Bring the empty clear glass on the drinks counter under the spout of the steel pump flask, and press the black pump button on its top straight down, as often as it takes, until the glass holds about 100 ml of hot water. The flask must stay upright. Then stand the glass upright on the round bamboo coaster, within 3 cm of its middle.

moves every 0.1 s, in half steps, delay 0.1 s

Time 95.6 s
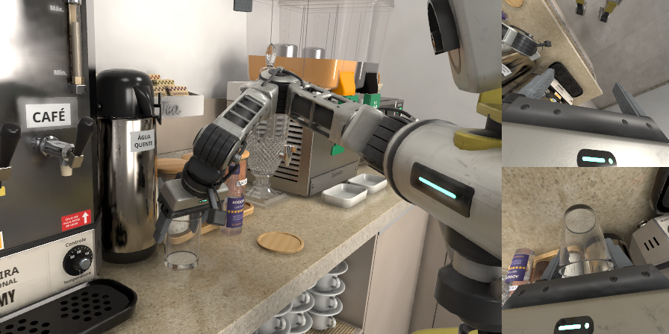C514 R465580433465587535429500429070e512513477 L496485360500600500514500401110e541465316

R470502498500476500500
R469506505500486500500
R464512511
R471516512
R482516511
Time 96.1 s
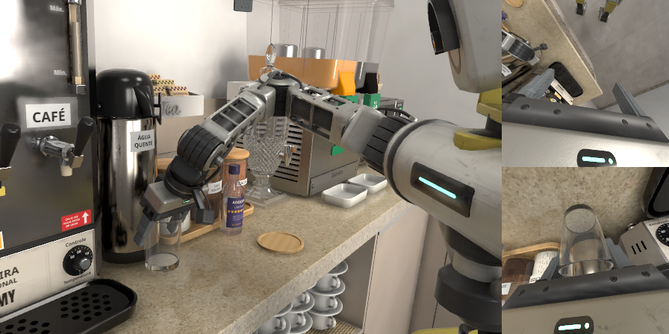C514 R455582434460586530440500420070e512515477 L496485360500600500514500401110e541465316

R491508508
hold
hold
hold
R499500502500500500500
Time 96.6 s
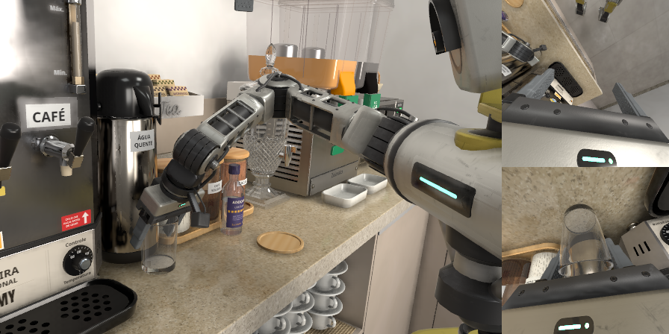C514 R454584434459586530441500420070e512516477 L496485360500600500514500401110e541465316

hold
hold
hold
R500498500
hold
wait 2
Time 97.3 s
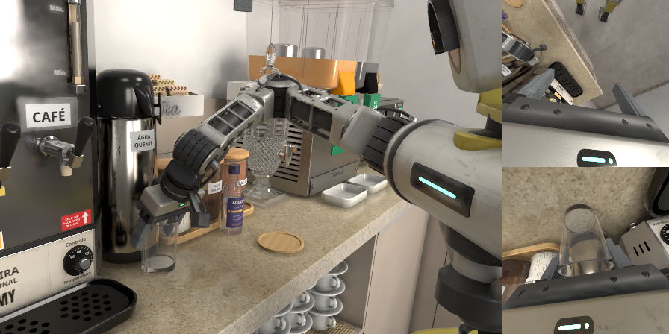C514 R454583435459586530441500420070e512516477 L496485360500600500514500401110e541465316

R500500500500500500524
hold
hold
hold
hold
R504492498
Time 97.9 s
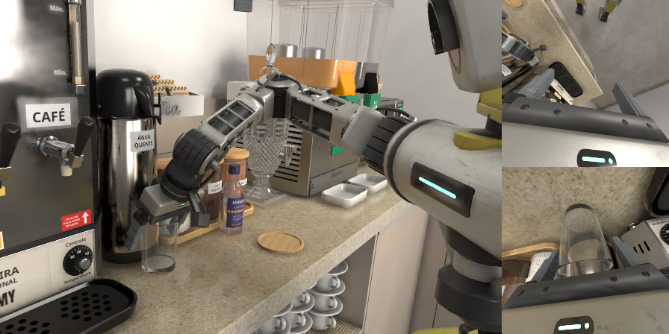C514 R454583435459586530441500420094e512516477 L496485360500600500514500401110e541465316

R508480494
R516460487
R526442482500502500495
R530426481500500500500
R528414479501498498483
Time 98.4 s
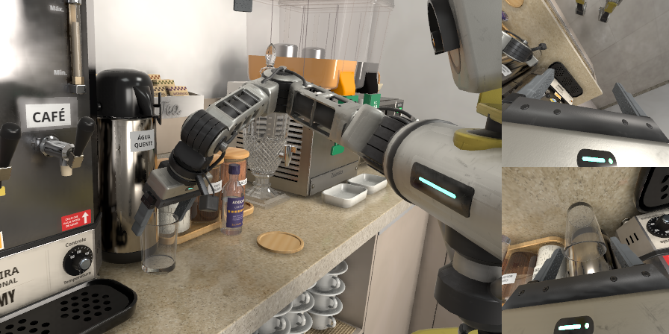C514 R457575432459586530440500420089e513513478 L496485360500600500514500401110e541465316

R521404484500496497500
R512400489500494500483e518460497
R505398494500492500500
R503398497500490500484
R503398497500490500500
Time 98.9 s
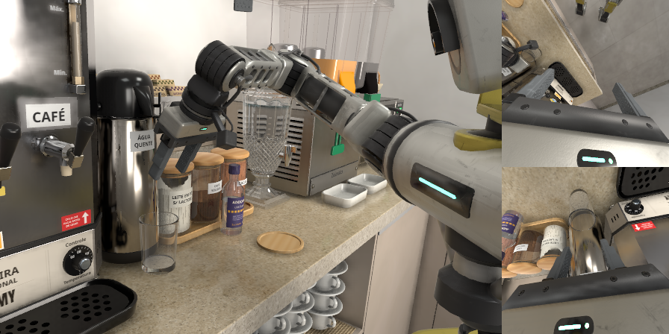C514 R463546428458587527445500416041e517503477 L496485360500600500514500401110e541465316

R501398496500492500485
R501398496501492498500e510460485
R500400497501492498484e510460482
R497400500500490500500e508464481
R490400505500490500494e515458479
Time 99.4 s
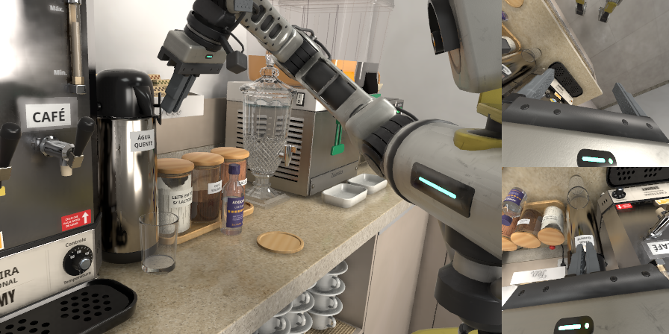C514 R463517427456587524453500412005e520494474 L496485360500600500514500401110e541465316

R473412519502492501500e514460478
R450430537502494501500e503476481
R432458550500496500500
R420484558500496500500
R424498556
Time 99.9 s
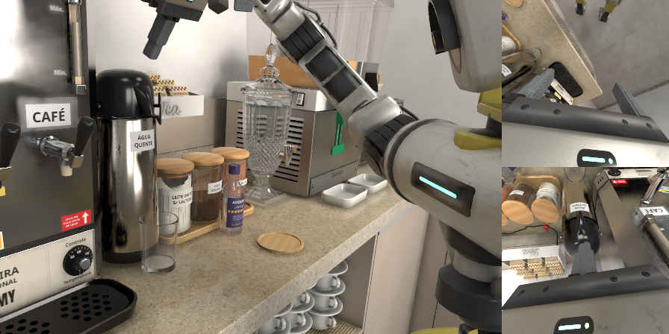C514 R451499436455587520459500409000e521486469 L496485360500600500514500401110e541464316

R435500549
R450504537500500503500
R466510524
R483514514
R492516506
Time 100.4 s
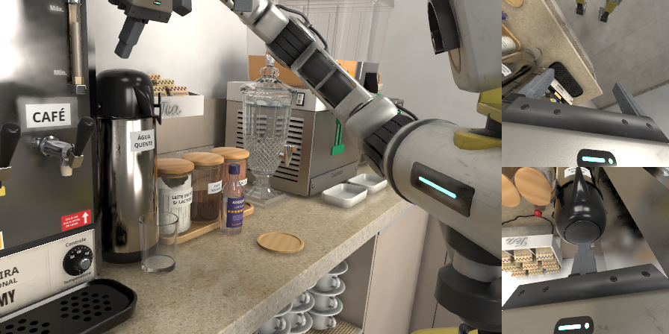C514 R437500447454587520459500409000e516488466 L496485360500600500514500401110e541465316

R496514502
hold
hold
hold
R500512500
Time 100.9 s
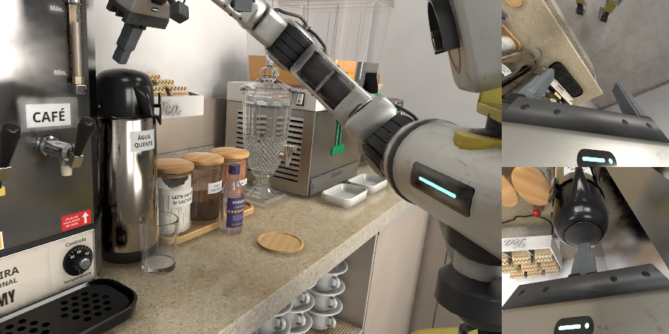C514 R436502447454587520459500409000e516490467 L496485360500600500514500401110e541465316

R499524502
R497530503
R497534503
R497540503
R496542505
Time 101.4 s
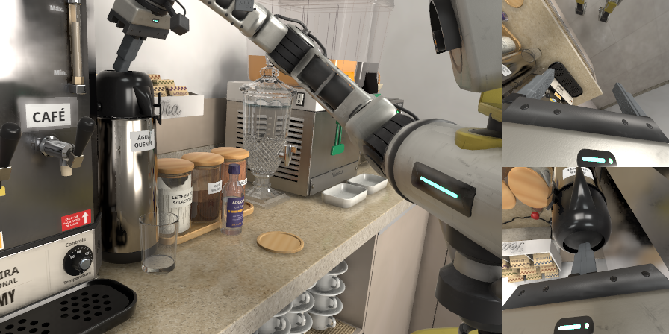C514 R436507447453586520459499409000e516492469 L496485360500600500514500401110e541464316

R496544505
R495546506
R495540506
hold
hold
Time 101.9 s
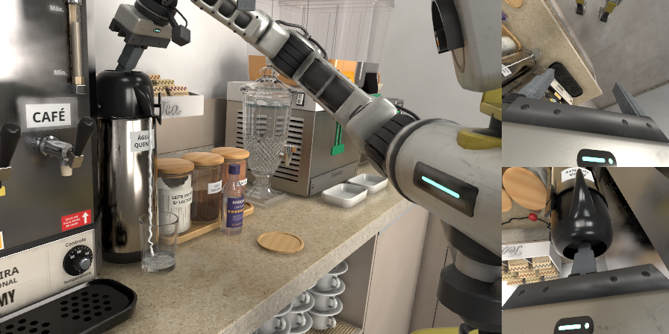C514 R436510447451585520460498409000e517494472 L497485360500600500514500401110e541464316

hold
hold
R493544505
R493546505
hold
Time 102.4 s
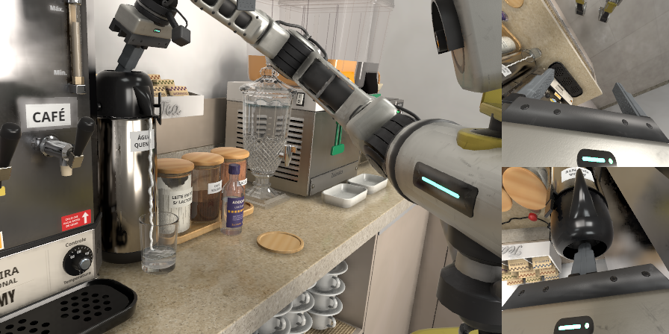C514 R436510447450584520460498409000e517494472 L497485360500600500514500401110e541464316

hold
hold
hold
hold
hold
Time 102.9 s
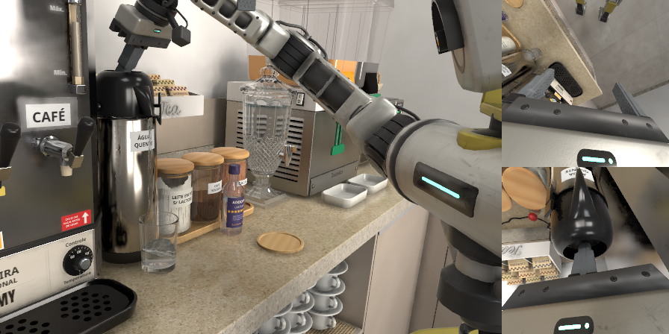C514 R436510447450584520459498409000e517494472 L497485360500600500514500401110e541464316

hold
hold
hold
hold
hold
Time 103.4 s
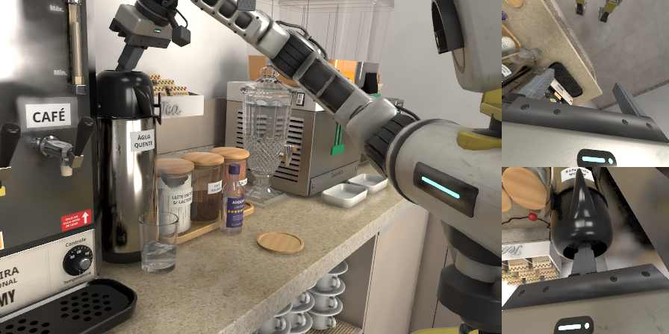C514 R436510447450584520459498409000e517494472 L497485360500600500514500401110e541464316

hold
hold
R493530505
R496512505e498492490
R496494505
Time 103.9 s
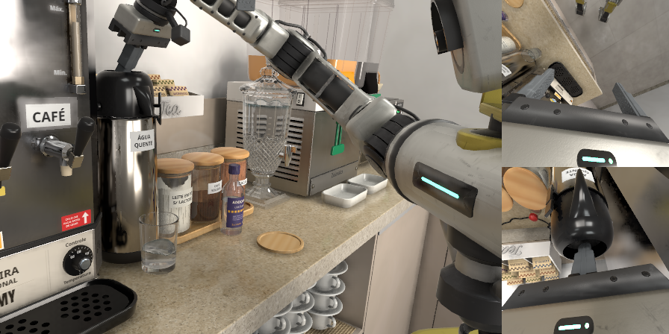C514 R436510447452585520460499409000e517494471 L497485360500600500514500401110e541465316

R497480503
R497478503
R497480503
R497496503
R499514502
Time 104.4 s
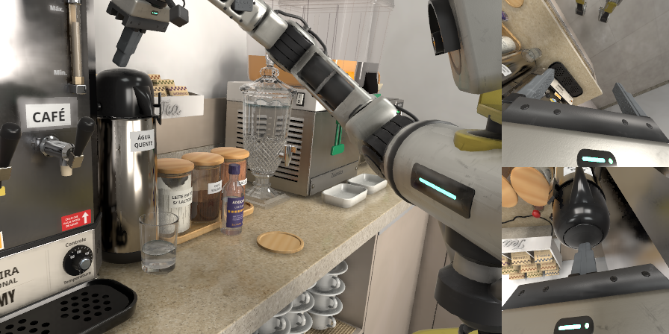C514 R436503447454586520459500409000e516490467 L496485360500600500514500401110e541465316

R500522500
R500526500
R500522500
hold
hold
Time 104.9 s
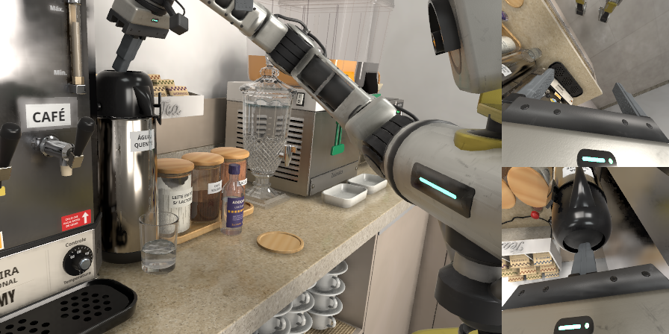C514 R436506447453586520459499409000e517492469 L496485360500600500514500401110e541465316

hold
hold
hold
hold
hold
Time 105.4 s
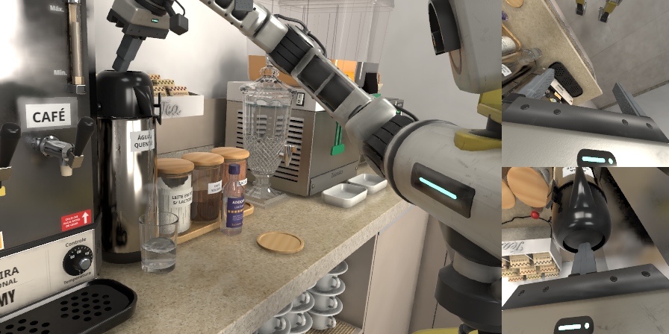C514 R436506447453586520459499409000e517492469 L496485360500600500514500401110e541465316

hold
hold
hold
hold
hold
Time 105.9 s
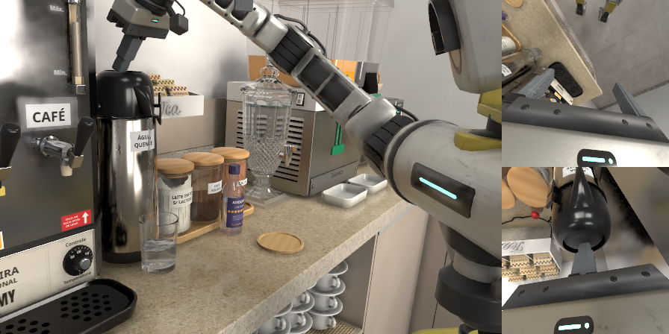C514 R436506447453586520459499409000e517492469 L496485360500600500514500401110e541465316

hold
hold
hold
hold
hold
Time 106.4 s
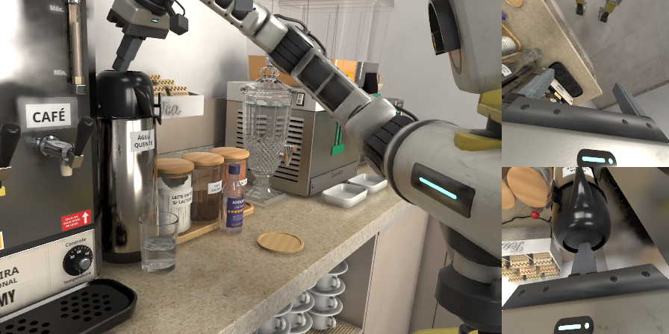C514 R436506447453586520459499409000e517492469 L496485360500600500514500401110e541465316

hold
hold
hold
hold
hold
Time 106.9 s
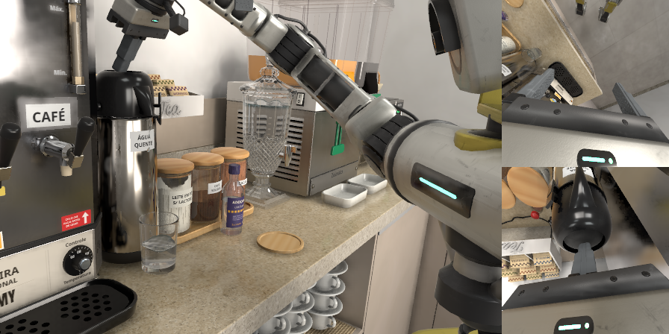C514 R436506447453586520459499409000e517492469 L496485360500600500514500401110e541465316

hold
hold
hold
hold
hold
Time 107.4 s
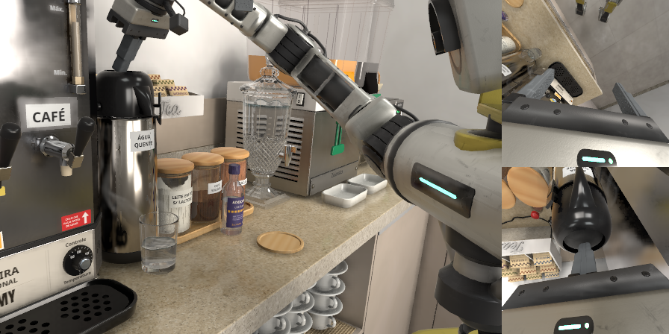C514 R436506447453586520459499409000e517492469 L496485360500600500514500401110e541465316

hold
hold
R500494500
R501478498
R512468492
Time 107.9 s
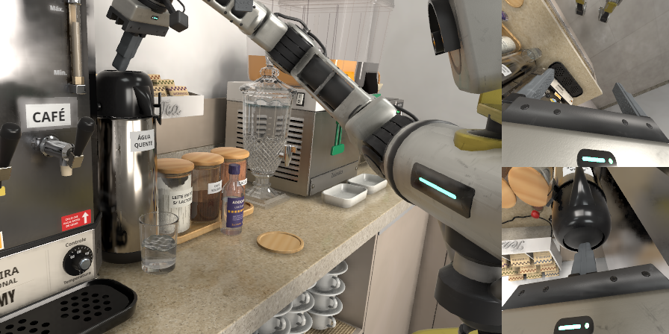C514 R436504447453586520459500409000e516491468 L496485360500600500514500401110e541465316

R526466482
R550474463
R571490447498502499500
R582504441e525488514
R585516441500502497528e524490512
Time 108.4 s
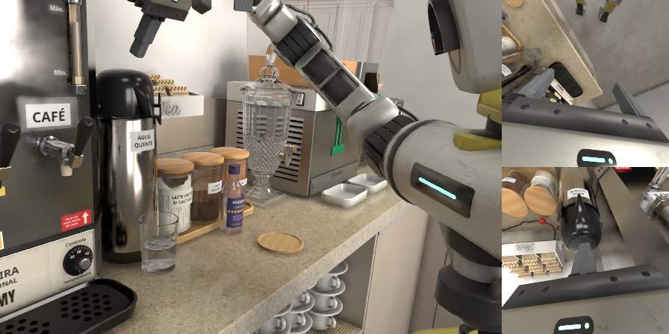C514 R448499438454587520459499409000e519488468 L496485360500600500514500401110e541465316

R575544448498506496500e514502514
R558576460497510495540e504516517
R531600479496512492531e496528520
R510610495495512490540e490534521
R502612501495512493500
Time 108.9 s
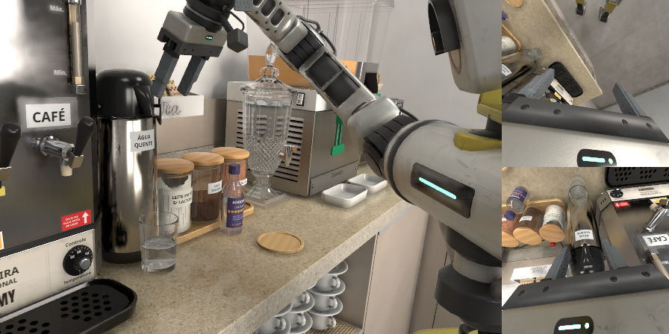C514 R463517428460589522452500412074e522490473 L496485360500600500514500401110e541465316

R500612503497512495513
R499610502497510495500
R499608502497510495511
R499602502497508495500e489528507
R499590502497506495503
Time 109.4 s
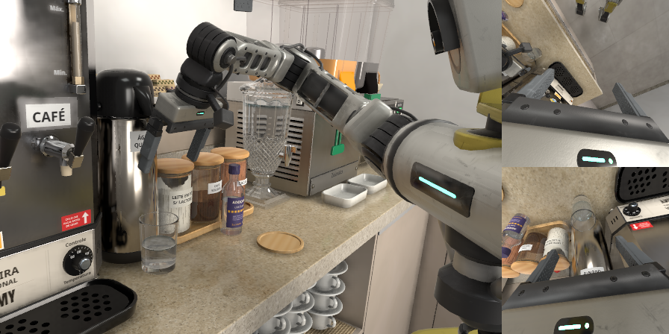C514 R463547428467591523443500418107e519501477 L496485360500600500514500401110e541465316

R497568503497506497500
R495550506
R493538505
R493530505
R495516503
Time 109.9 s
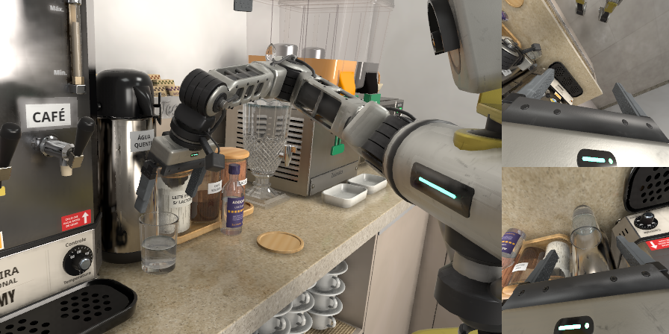C514 R462563429469592523440500420110e516506478 L496485360500600500514500401110e541465316

hold
R500500500
hold
hold
hold
